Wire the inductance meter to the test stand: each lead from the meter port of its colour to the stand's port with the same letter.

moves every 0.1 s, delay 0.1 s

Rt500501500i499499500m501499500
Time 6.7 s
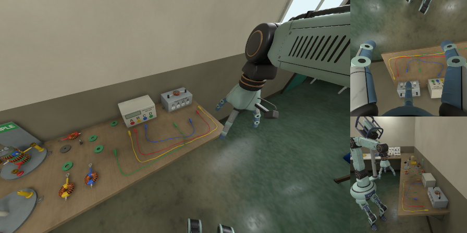C545 R553575322500600499401500516142t500418647i571541647m429541647e554506236

Rt500504500i494496501m506496501
Rt500522506i477487506m523487506
Rt500536507i476486505m524486505
Rt500536505i476486503m524486503
Rt500540498i476486500m524486500
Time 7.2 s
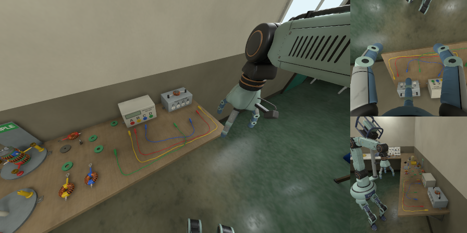C545 R553575322500600499401500516098t500445653i550529652m450529652e554506236

Rt500542490i476486498m524486498
Rt500541483i479488496m521488496
Rt500537476i485492495m515492495
Rt500532470
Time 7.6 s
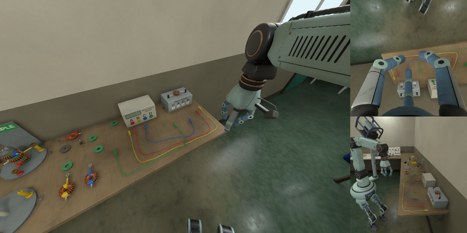C545 R553575322500600499401500516023t500496641i524513649m476513649e554506236

Rt500525473
Rt500517479
Rt500508484
hold
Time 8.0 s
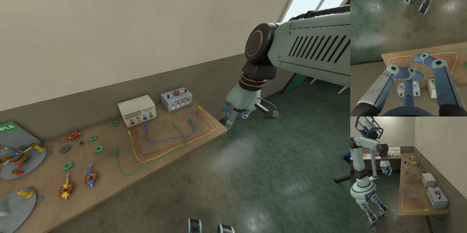C545 R553575322500600499401500516031t500527610i518511647m482511647e554506236

Rt500500494 B501500504
Rt500499497 B503501513
B505501526
B508502538
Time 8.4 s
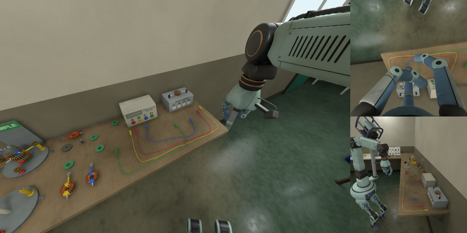C545 R553575322500600499401500516031t500528601i518511647m482511647e554506237

B511503550
B513504560
Rt500501501 B514504567
B515504572
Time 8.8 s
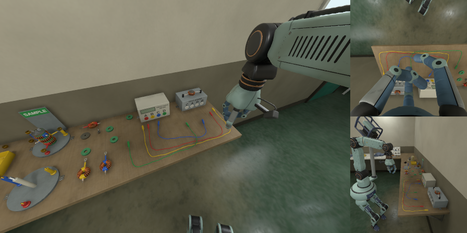C545 R553575322500600499401501516031t500528601i518511647m482511647e554506237

Rt500501502 B516505574
Rt500500501 B516505575
B516505574
B515504570
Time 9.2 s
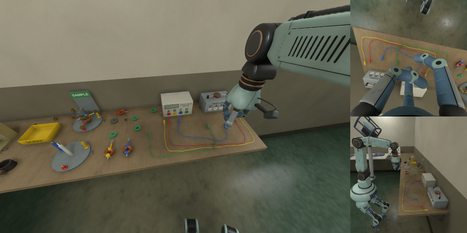C545 R553575322501600499401501516032t500529603i518511647m482511647e554506237

B513504565
B512503558
B510503548
B508502536
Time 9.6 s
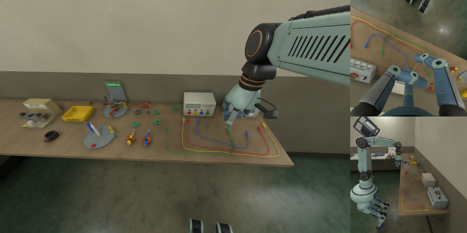C545 R553575322501600499401501516032t500528602i518511647m482511647e554506237

B505501523
B502500510
hold
hold
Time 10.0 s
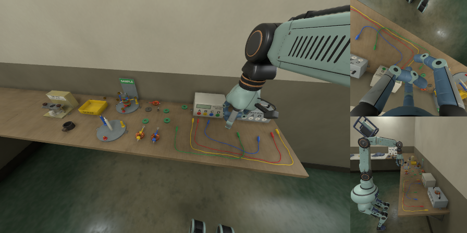C545 R553575322500600499401501516031t500528602i518511647m482511647e554506236

hold
hold
hold
hold
R500503500
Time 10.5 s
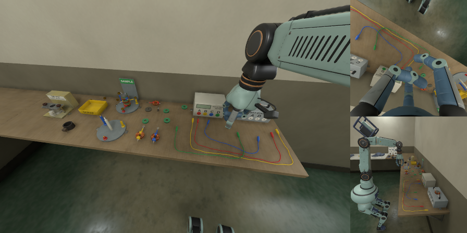C545 R553575322500600499401500516031t500528603i518511647m482511647e554506236

R500508500e500507500
R500514500e500515500
R500520500e500520501
R500524500e500520501
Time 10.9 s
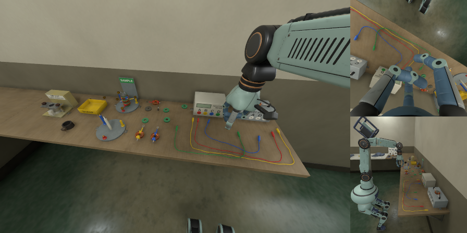C545 R553576321500600499401500516032t500528602i518511647m482511647e554507236

R500526501e501520501
R500522501e501520501
R500520500e501521501
R500520500e501521500
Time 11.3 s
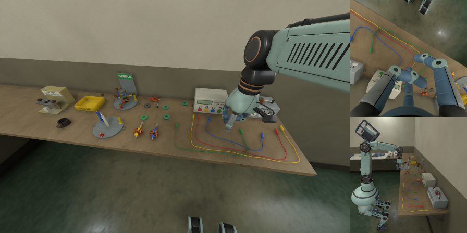C545 R553578320500600499401500516031t500528603i518511647m482511647e554507235

R500521500e501522501
R500522501e501522501
R500522501e501522501
R500520500e501522501
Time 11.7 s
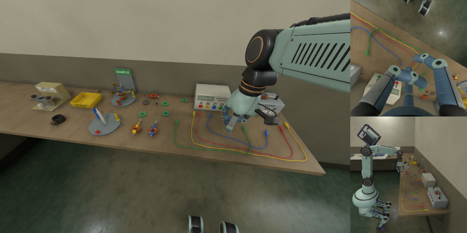C545 R552577318500600499401500516032t500528602i518511647m482511647e554507232

R500519499e502522500
R500520500e502522500
R500520500e502522500
R500518499e502521499
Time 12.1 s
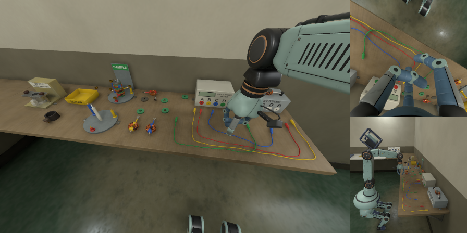C545 R552576315500600499401500516031t500528602i518511647m482511647e554506229

R500515499e502520499
R500511499e501517499
R500505499e501509499
hold
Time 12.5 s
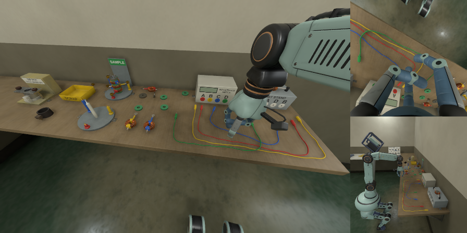C545 R551573311500600499401500516031t500528603i518511647m482511647e554505225

hold
hold
hold
R502503511500506502500
R503504522501512504500
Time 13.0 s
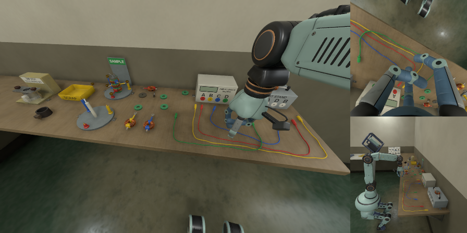C545 R551574312500600499401500517032t500528602i518511647m482511647e554505227

R504506530502517507500
R504506532503522508500
R504507534505528509500
R504507533506530510500
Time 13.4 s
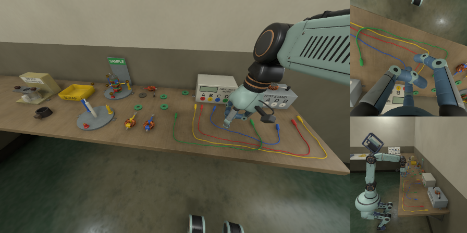C545 R553576325490599504411490544031t500528603i518511647m482511647e554507237

R504507532508532510500
R504507531509532509500
R503508530510532507500
R502508529511532506500
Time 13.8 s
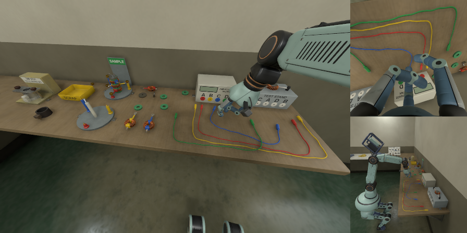C545 R554579339483596522444472578031t500528602i518511647m482511647e555508241

R501508528512532505500
R502509528513532504500
R501510529513532502500
R501512530512532501500
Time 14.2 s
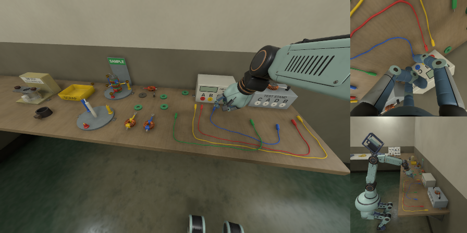C545 R556583353493589544487455589031t500528602i518511647m482511647e554508241

R500513531512530499500
R499515531511527498500
R498516528510523498500
R499518526508519498500
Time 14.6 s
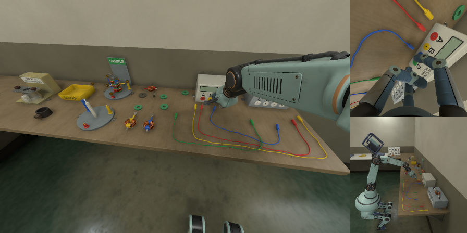C545 R557588367517581556523442578031t500528603i518511647m482511647e552512251

R500519522505512498500
R500521518503507498500
R500518511
R500516505
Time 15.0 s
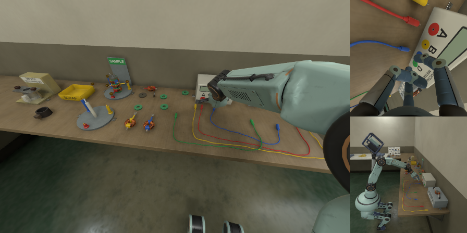C545 R558597375528577557534436569031t500528602i518511647m482511647e550517260

R501509501
hold
R500500500
hold
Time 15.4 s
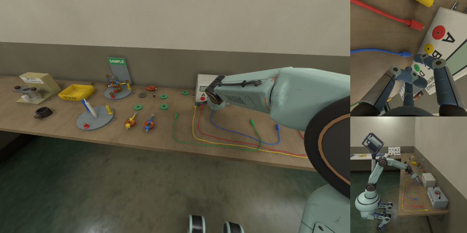C545 R558600376529577558534436569031t500528603i518511647m482511647e550517261

R500502500
R501510501500501500500
R501518501
R501519501
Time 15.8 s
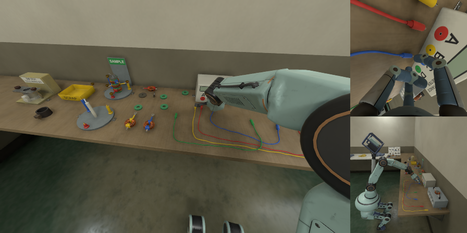C545 R558604376529577557534436569031t500528602i518511647m482511647e550518263

R500515500
R500508499
R500502500
hold
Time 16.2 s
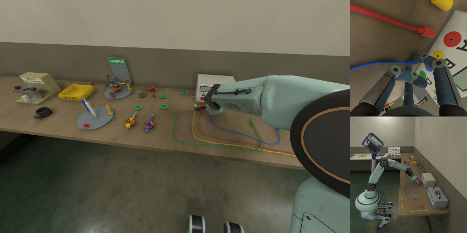C545 R558608377529577557534436569031t500528602i518511647m482511647e550519265

hold
R500500500
R500502500
R500504500
R500505500
R500500500m500499500
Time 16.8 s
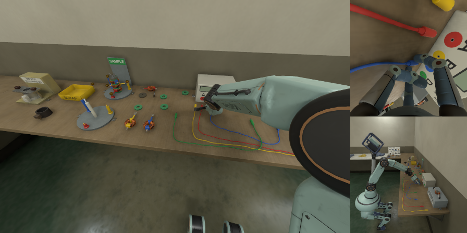C545 R558609377529576557534436568031t500528603i518511647m482511647e550520265

Ri500498500m500498500
Rm500497500
Ri500499500m500498500
hold
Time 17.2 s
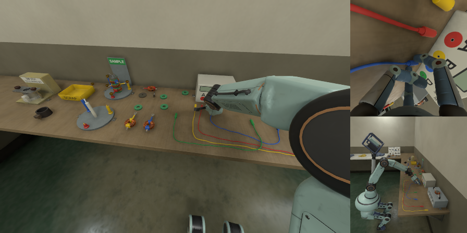C545 R558609377529577557534436568031t500528602i518510647m482511647e550520265

hold
R500499500500501501500m499498500
R499497499
R499498499
R499501500m500501500
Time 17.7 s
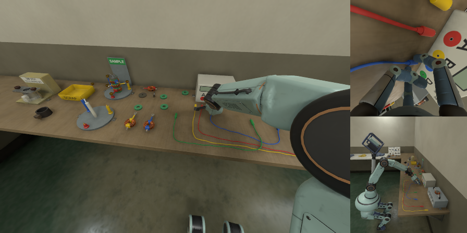C545 R558608376529577557535436568031t500528602i518510647m481509647e550519265

hold
Rm501502500
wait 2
Ri493497501m507496501
Ri487493493m513492493
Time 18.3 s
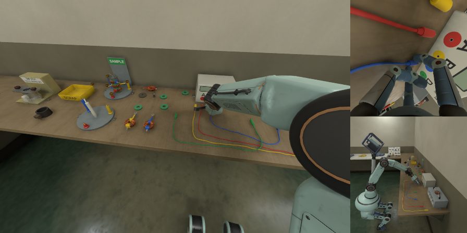C545 R558608376529577557535436568030t500528602i518510647m483510647e550520265

Ri487493493m513492493
Ri487492492m503497500
Ri486495492m513493492
Ri486497492
